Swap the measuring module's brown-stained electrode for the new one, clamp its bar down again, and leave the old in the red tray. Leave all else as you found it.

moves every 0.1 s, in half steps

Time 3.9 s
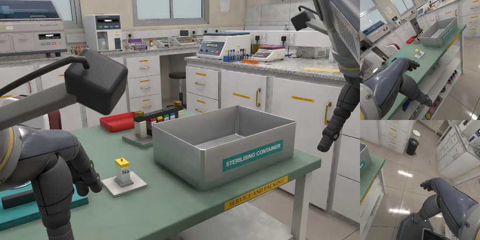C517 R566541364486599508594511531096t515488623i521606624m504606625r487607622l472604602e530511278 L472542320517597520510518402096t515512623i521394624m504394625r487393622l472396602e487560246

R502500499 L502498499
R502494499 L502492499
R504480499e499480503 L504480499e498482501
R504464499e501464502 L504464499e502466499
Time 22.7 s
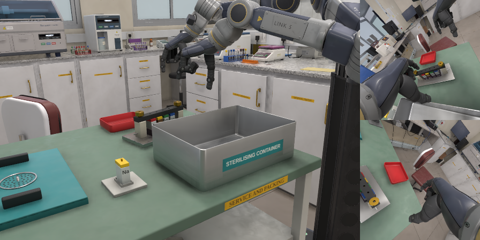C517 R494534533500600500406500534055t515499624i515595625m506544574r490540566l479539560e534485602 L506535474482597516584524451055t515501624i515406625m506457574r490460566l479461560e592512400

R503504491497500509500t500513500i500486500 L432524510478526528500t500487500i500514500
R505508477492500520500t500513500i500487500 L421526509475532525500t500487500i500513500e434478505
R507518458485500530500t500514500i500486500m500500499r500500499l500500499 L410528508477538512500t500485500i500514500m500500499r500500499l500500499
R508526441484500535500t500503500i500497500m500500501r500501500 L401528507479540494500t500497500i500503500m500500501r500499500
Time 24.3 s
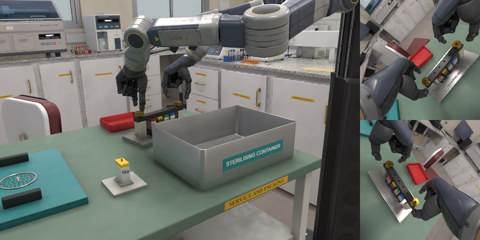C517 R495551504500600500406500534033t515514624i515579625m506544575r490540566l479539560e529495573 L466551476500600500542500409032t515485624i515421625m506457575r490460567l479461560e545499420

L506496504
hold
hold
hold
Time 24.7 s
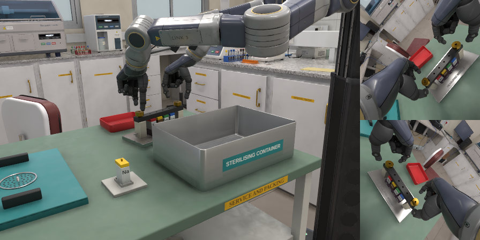C517 R495551504500600500406500534033t515514624i515579625m506544575r490540566l479539560e529494573 L466551477500600500542500409032t515485624i515421625m506457575r490460567l479461560e545499420

R503508501t500505500i500495500 L503508501t500494500i500505500
R503516503 L503516501
R503520503t500505500i500495500 L503520501i500505500
R501520504t500504500i500495500 L501520502t500496500i500504500
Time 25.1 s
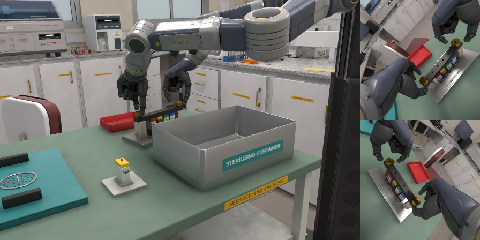C517 R495555504500600500406500534025t515519625i515574625m506544575r490540566l479539560e529496573 L466555476500600500542500409024t515480625i516426625m506457575r490460567l479461560e545501420

R501516502t500504499m500500499 L501516502t501489498i501511498m500500499r500500498l500500499
R503512501t501519496i502482496m500500497r500501498l500500498e499498498 L503512503t500498500i500502500m500499500r500500499
Rt500505499i500495499m500500499r499500500l500500499e499496498 Lt500490498i500510498m500500499r500500499l500500499
Rt501514497i501486496m500500498r500500498l500500498 Lt499504501i499497501m500500501r500500501l500500501
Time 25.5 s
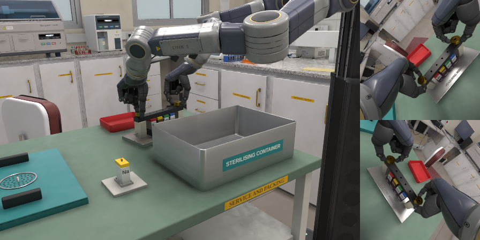C517 R495557504500600500406500534012t516528623i516566624m506544573r490540565l479539559e530497573 L466557477500600500542500409012t516472624i516434624m506457574r490460565l479461559e545502421

Rt499493502i498507502m500500502r500500501l500500501 Ll500500501
Rt499491502i499508502 Lt499507501i499494501
Rt500499501i500502501 L503498501t500496500i500503500
Rt501515497i502485497m500500498r500500499l500500499 Lt500494500
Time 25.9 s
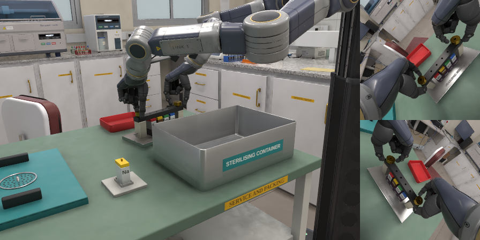C517 R495557504500600500406500534017t515525625i515569626m506544574r490540566l479539560e530497573 L466557476500600500542500409016t515475625i515431625m506457575r490460566l479461560e545502421

Rt502526492i503475492m500500497r500500497l501500497 Lt500494500i500505500
Rt499501500i499501500m500500501r500500501l500500501 Lt500495500i500504500
Rt500507498i501493498m500500501r500500501l500500501 Lt500495500i500505500
Rt502517495i503484495m500500498r500501498l500501498 Lt500496499i500504499m500500499
Rt503524491i504476491r500500497l501500497 Lt501487496i502514496m500500497r500500497l500500498
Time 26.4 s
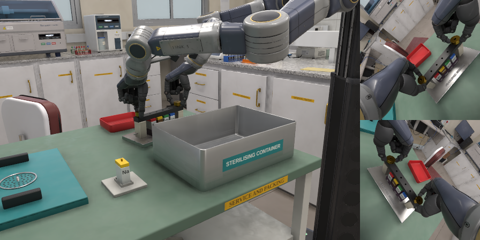C517 R495557504500600500406500534010t515530624i516565625m506544573r490540565l479539558e530497573 L466557476500600500542500409010t515471625i515434626m506457575r490460566l479461560e545502421

Rt502523492m500500497r500500497l501500497 Lt502478492i503522492
R501498502500498500500t502523492m500500497r500500497l501500498 L503498501500498500500t503475491i504524491m500500497r500500497l501500497
R501498502500486500500m500500497l500500498 L503498501500486500500t503474490i504525490m500500497r500500497l501499497e502494493
R503498501500472500500m500500497r500500497l500500498 L503498501500472500500m500500497r500500497
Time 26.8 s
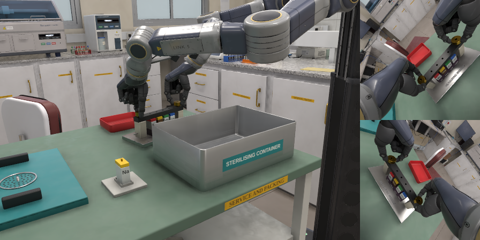C517 R495557504500600500405500530009t516530624i516564625m506544568r490540561l479540555e530497574 L466557476500600500546500411008t515469624i515435625m506456571r490460563l479461557e546502420

R501498504500452500500 L503496501500452500500m500500497r500500497l500500498
R501498502500436500500m500500497r500501497l500501498e506488563 L503498501500434500500t503475491m500500497r500500497l500500498
R501498502499430503500 L503498503500430500500e511486482
R501498504498428501500e510482564 L503498503500430500500m500500497r500499497l500499498e508518499
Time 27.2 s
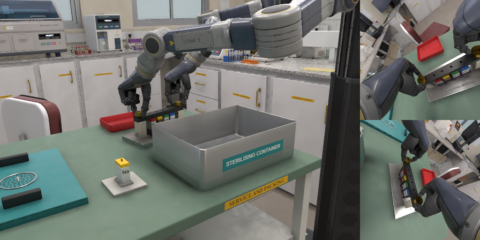C517 R495557504500600500401500486009t516530624i516564625m507544565r491541557l479540553e531495586 L466557476500600500580500440008t515469624i515435625m506456567r491460559l479460554e550499415

R501498502500428500500t501524491m500501498r499501499l500501499 L503498501500426500500e504532511
R501500502500426500500 L501498502500424500500m500500497l500499498
R501500502498426501500 L501498502500426500500m500499498r499499499
R501500502498430501500r500501499l500501499e504468524 L501498502500428500500
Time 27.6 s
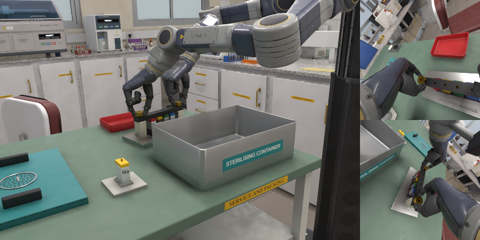C517 R495557504500600501424500436010t516530624i516564625m507545563r490542557l478541552e533491597 L466557477500600501600500491009t514469624i515436625m506456564r490459557l478459552e549505418

R501498502500434500500 L500498500499432498500
R499498503500438500500 L500498500499438498500m500499499r500498499l500499499e468502544
R498498501497440499500 L502498499497440499500
R500498500497450499500 L502498499498450501500
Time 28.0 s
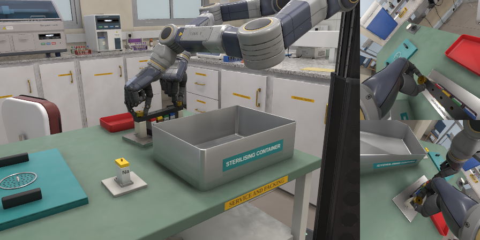C517 R495557505500600501462501407010t516530624i516564625m507545563r490543556l478542551e533489599 L466557477500600501592500539009t514470624i515436625m506455563r490457556l478458551e543506426

R500498500498462501500 L502498499498462501500
R500498500498478501500 L502498499499478498500
L502498499499492498500
hold
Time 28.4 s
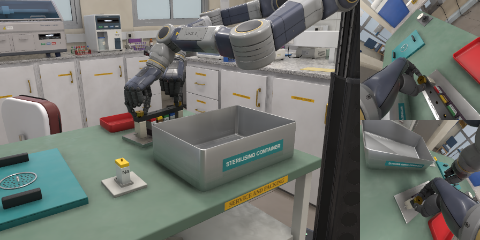C517 R495557505500600500480499402009t516530624i516564625m507545563r490543556l478542551e534493598 L466557477501600500584499555009t514470624i515436625m506455562r490457556l478458551e540507431

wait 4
L501498497
hold
hold
Rt500515496i502486496 Lt502484495i502515495
Rt500503499i500498499 Lt500497499i500503499
Rt500499500i500501500 Lt500501500i500499500
Rt500498500i500502500 Lt500502500i500497500
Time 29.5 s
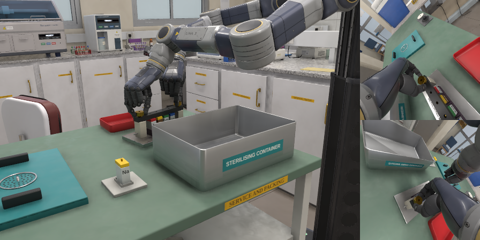C517 R495557505500600499480499402012t517529624i516565625m507545563r490543556l478542551e534493598 L466557477501600500584499555012t514472625i515435625m506455562r490457556l478458551e540507431

Rt499497500i500503500 Lt500503500i500496500
Lt500505500i500495500m500501502r500501501l500501501
Ri500501500 Lt500505499i500498500m500501505r500501502l501503503
Rt500498500m500500501r500500501l500500501 Lt501503499i500499500m500501506r500502506l501502505
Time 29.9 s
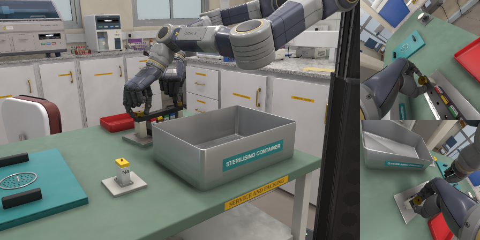C517 R495557505500600499480499402016t516526624i516568625m507545563r490543556l478542551e534493598 L466557476501600500584499555019t514477624i515430625m506456565r490458557l478459552e540507431

R505498503m500499503r500499502 L505498503t501500500m500500506r500501504l500501503
R507498508t500498500i500501500m500499505r500498503l500500502 L511496507m500500503r500501507l500499504
R513498513502502499500m500500506r500498506l501498504 L520496502500502500500m500500502l500500503e503498491
R529498512502508499500t499499500i499502500m500500506e504484518 L530496490501508502500m500500502r500501503e516500472
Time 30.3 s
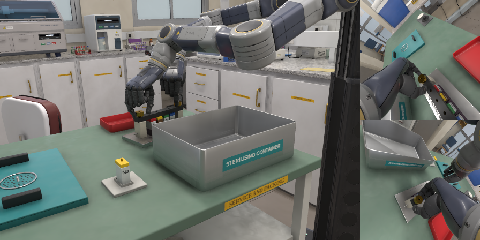C517 R496557506500600500479500402018t516524624i515570625m507544568r490541560l478542553e534493600 L468557477500600500584500554020t515477624i515429625m506456570r490460565l478460557e541507430

R540498514500512500500r500500504l500499503 L539498485500512500500i500501500r500500501l500500502
R535498524500514500500i500497500r500500502 L541498497500514500500i500502500m500500502r500500501
R516498535500514500500i500497500l500500502 L532498515500514500500m500500502l501500501
R492498534500514500500r500500501 L516498530500514500500
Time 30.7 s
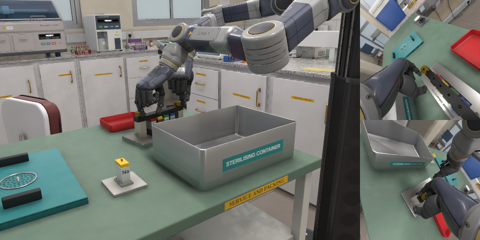C517 R502557511500600500469500405019t515523624i515570625m507544572r490540564l478540557e537489607 L476557476500600500589500546019t515477624i515430625m507456572r490460566l478460559e546508424

R475500525500514500500i500499500m500500501r500500501 L498500539500514500500m500500502
R459500516501516502500i499501500r500500501e496494495 L483500539500516500500l500501501
R456500502500516500500m500500501r500500501l501499501e491494486 L471500528500516500500i501496501
R468502481500516500500i498508501e486494475 L462502506500514500500i500495501
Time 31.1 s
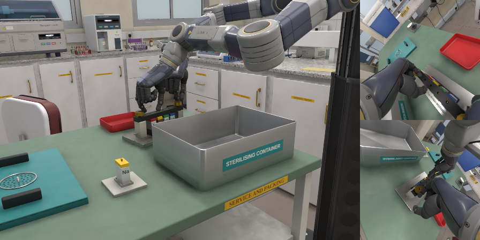C517 R495556514500600500459500409016t515523624i516566625m507544573r490540565l478540558e537488607 L473556483500600500594500535018t515477624i515432625m507456574r490460566l479461560e543507427

R488500464500514500500i499507501e481490466 L469500483502514499500
R515496462501514502500i500502500 L488496464502516499500
R536496467501514502500i500499500m500500501l500500501 L507496456500514500500e524494463
R545496477500514500500r500500501 L519496456501514502500i500502500e529496461
